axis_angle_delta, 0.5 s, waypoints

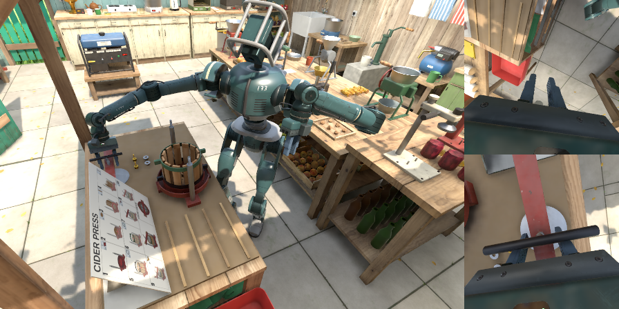R 590 -462 96, 23 26 -94, 78 -63 1, 53. L 393 273 318, 26 0 -97, -84 49 -23, 24. Base. Camera 1095 348 846, -71 -30 -64, -42 90 5

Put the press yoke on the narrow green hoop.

right position: 0.0 -0.1 0.0; rotation: -0.53 -0.40 -0.75 0.1; gripper: 2.6
left rotation: -0.63 0.53 0.57 0.5
base: 0.0 0.0 0.0
